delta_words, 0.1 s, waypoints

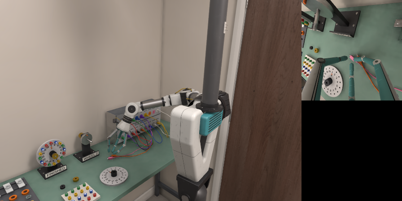R -222 666 1081, -41 88 -24, 76 47 44, 19, tips 0 -23 199, 11 7 200, -11 6 199. Base. Camera 716, 1 29 96, 100 -2 0

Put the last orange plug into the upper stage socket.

R left 1 down 4 tipaway 0t500500501i500500500m500499499 B500500500
